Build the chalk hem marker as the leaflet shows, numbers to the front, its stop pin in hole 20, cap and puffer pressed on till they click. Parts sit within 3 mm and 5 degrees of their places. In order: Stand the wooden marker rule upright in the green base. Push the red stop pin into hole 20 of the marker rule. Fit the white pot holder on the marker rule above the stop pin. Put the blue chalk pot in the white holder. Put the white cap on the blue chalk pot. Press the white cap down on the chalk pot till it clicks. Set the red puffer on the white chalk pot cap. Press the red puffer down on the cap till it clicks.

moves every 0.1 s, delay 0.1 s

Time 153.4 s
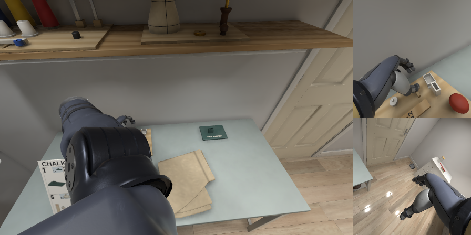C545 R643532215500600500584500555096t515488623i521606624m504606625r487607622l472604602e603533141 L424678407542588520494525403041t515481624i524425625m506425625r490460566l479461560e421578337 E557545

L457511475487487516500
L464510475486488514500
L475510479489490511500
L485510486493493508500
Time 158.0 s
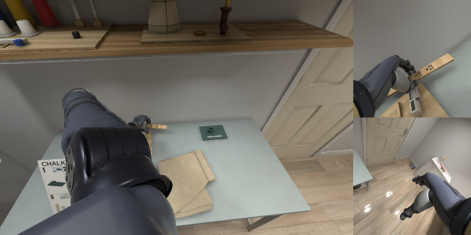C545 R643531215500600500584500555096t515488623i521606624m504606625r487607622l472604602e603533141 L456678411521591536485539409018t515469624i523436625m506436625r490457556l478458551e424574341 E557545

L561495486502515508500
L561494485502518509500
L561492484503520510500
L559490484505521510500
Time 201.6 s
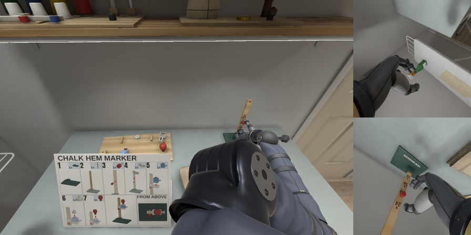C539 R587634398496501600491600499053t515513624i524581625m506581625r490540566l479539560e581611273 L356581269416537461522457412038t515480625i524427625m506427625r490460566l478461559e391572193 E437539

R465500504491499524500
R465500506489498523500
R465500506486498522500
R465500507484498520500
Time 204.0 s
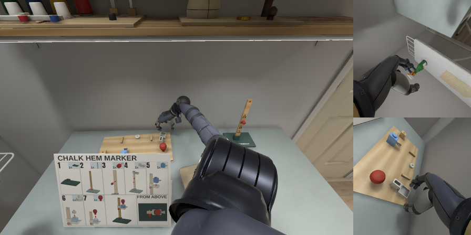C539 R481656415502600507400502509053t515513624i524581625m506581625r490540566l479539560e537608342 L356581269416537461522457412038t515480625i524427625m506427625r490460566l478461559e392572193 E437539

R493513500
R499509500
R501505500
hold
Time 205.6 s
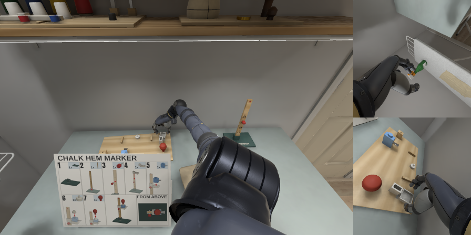C539 R476663415500600500401500511053t515513624i524581625m506581625r490540566l479539560e530608343 L356581269416537461522457412038t515480625i524427625m506427625r490460566l478461559e391572193 E437539

R500515500500501500500
R500512500
R500506499
R500502499
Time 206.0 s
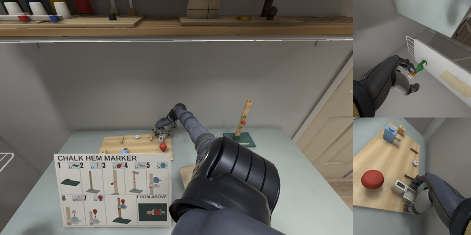C539 R476669415500600500401500512053t515513624i524581625m506581625r490540566l479539560e528608343 L356581269416537461522457412038t515480625i524427625m506427625r490460566l478461559e391572193 E437539

hold
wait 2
Rt500509500i500492500m500492500
Rt500512500i500488500m500488500
Rt500512500i500488500m500488500
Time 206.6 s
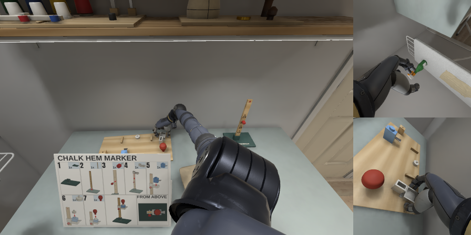C539 R477669415500600500401500512040t515519624i524574625m506574625r490540566l479539560e528609343 L356581269416537461522457412038t515480625i524427625m506427625r490460566l478461559e391572193 E437539

Rt500502500i500499500m500499500
Rt501511498i499496499m500496498r500501498l500501498
Rt502523493i499491497m500491496r500500497l501500497
Rt502529490i498486496m500486495r500500497l501500497
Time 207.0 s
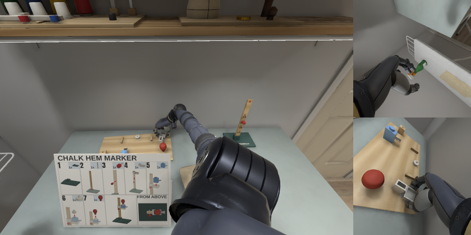C539 R477669415500600500401500512033t516523624i524571625m506571625r490540565l479539559e528609343 L356581269416537461522457412038t515480625i524427625m506427625r490460566l478461559e391572193 E437539

Rt502527491r500500497l501500497
R500496500t502528491i498483496m499484495r500500497
R500491500r500500497l500500498e499501500
R501482500500500499500i499484496r500500497l500500498
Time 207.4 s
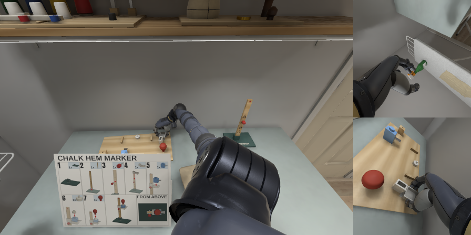C539 R477668415500600500401500512031t516524624i523571625m506570625r490540561l479539555e529609343 L356581269416537461522457412038t515480625i524427625m506427625r490460566l478461559e391572193 E437539

R504473498500501499500
R513465495500504497500m500486495r500501497l500501498
R524462491499507494500
R535461488499511492500e537497491
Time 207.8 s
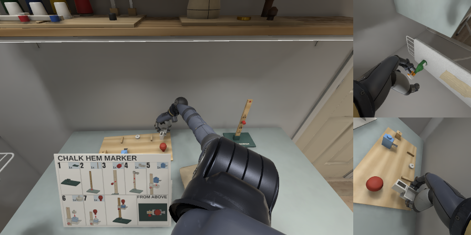C539 R481656414503600500401503516031t515524624i524570625m506570625r491540558l479540553e534609342 L356581269416537461522457413038t515480625i524427625m506427625r490460566l478461559e392572193 E437539

R543462485499513491500r499501499l500501499e539497488
R548463484500514492500e539497486
R550463486501515494500e535497484
R552464487502515496500r500502499l500501499e530499481
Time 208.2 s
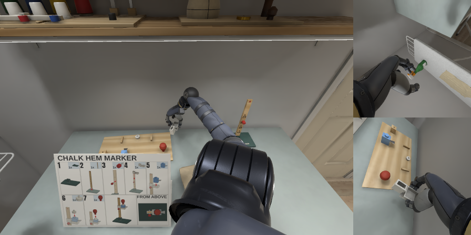C539 R500639408515599499407514535031t515524624i524570625m506570625r490541557l478541552e551607337 L356581269416537461522457413038t515480625i524427625m506427625r490460566l478461559e391572193 E437539

R553465487503514499500
R553464486504514503500
R554464486506515506500
R554464487508515507500
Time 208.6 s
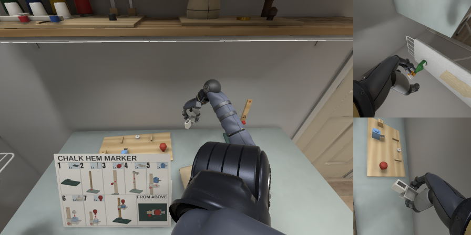C539 R522624402513599502417510555031t515524624i524570625m506570625r490543556l478542551e563609328 L356581269416537461522457413038t515480625i524427625m506427625r490460566l478461559e391572193 E437539

R555464487508516508500
R555465488509517510500
R555466489509517510500
R556468492507518509500
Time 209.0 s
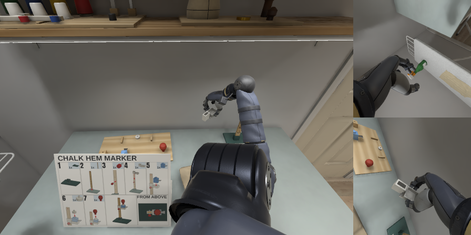C539 R545608398501599514433491574031t515524624i524570625m506570625r490543556l478542551e568613317 L356581269416537461522457412038t515480625i524427625m506427625r490460566l478461559e391572193 E437539

R558470495506520508500
R559474501503521507500
R560478507500521505500
R560483514496520503500
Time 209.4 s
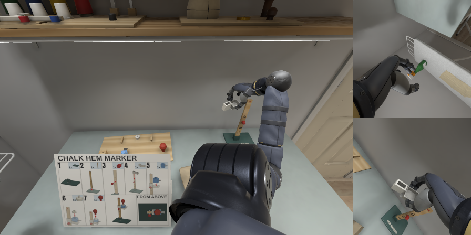C539 R569595397495598521459479589031t515524624i524570625m506570625r490543556l478542551e571612315 L356581269416537461522457412038t515480625i524427625m506427625r490460566l478461559e391572193 E437539

R560488520492520501500
R556495525489519500500
R549501527488517500500
R537506523489513499500
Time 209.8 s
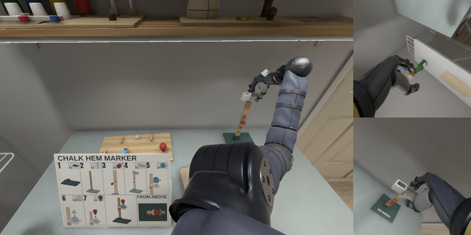C539 R594591406498600510486490598031t515524624i524570625m506570625r490543556l478542551e577599322 L356581269416537461522457412038t515480625i524427625m506427625r490460566l478461559e391572193 E437539

R524509516493508499500
R512510509496504499500
R505507503
hold
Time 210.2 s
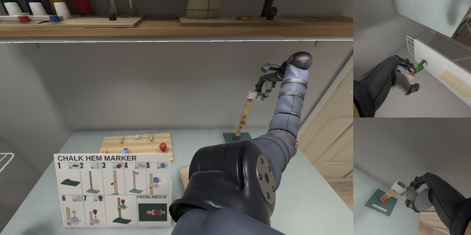C539 R603594411499600500496500600031t515524624i524570625m506570625r490543556l478542551e579589328 L356581269416537461522457412038t515480625i524427625m506427625r490460566l478461559e391572193 E437539

hold
R500501500
hold
hold
hold
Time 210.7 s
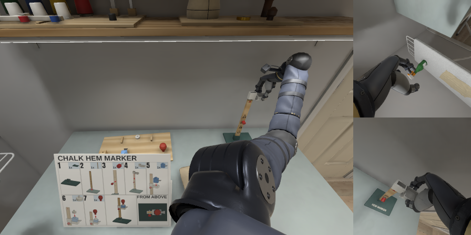C539 R603594412500600500496500600031t515524624i524570625m506570625r490543556l478542551e579590328 L356581269416537461522457412038t515480625i524427625m506427625r490460566l478461559e391572193 E437539

R499501500
R499502500
R499504500
R499505500
R499506500
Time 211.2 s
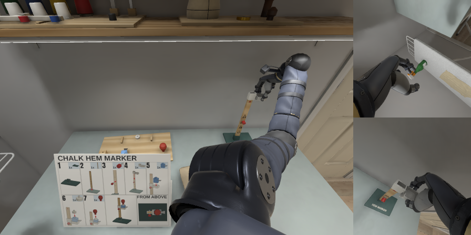C539 R603595412500600500496500600031t515524624i524570625m506570625r490543556l478542551e579590328 L356581269416537461522457412038t515480625i524427625m506427625r490460566l478461559e391572193 E437539

R499505500
R500504500
R500503500
hold
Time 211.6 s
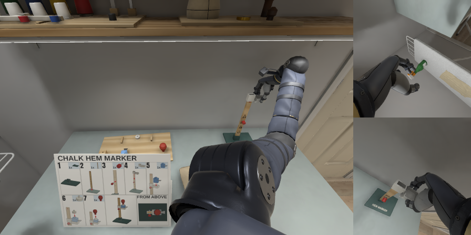C539 R602598412500600500496500600031t515524624i524570625m506570625r490543556l478542551e579592327 L356581269416537461522457412038t515480625i524427625m506427625r490460566l478461559e391572193 E437539

hold
hold
hold
hold
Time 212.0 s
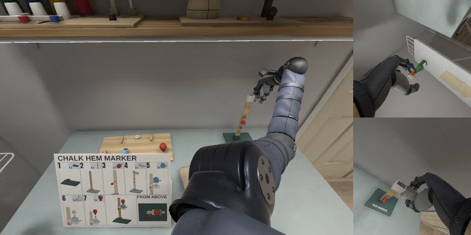C539 R602598412500600500496500600031t515524624i524570625m506570625r490543556l478542551e579592327 L356581269416537461522457412038t515480625i524427625m506427625r490460566l478461559e391572193 E437539

hold
R500503500
R500508500
R500517499
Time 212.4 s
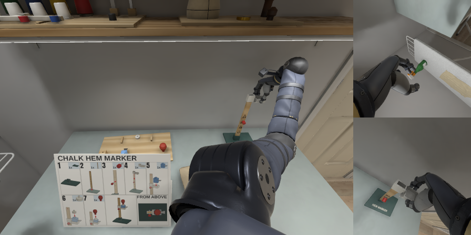C539 R602599412500600500496500600031t515524624i524570625m506570625r490543556l478542551e579592327 L356581269416537461522457412038t515480625i524427625m506427625r490460566l478461559e391572193 E437539

R500525499
R500534500
R500539500
R500539500
